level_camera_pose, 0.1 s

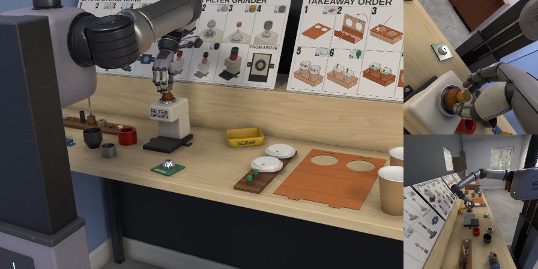R -127 427 1561, 0 100 1, -41 1 -91, 28, tips 13 19 105, 20 59 105, 5 60 105, -8 34 55. Base. Camera 603, -2 35 94, 100 5 0
R468607640500600501459501409028t500500500i500500500m500500500r500500500 B500500500

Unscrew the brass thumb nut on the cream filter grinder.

R468607640500600500411500455028i500500499m500499500
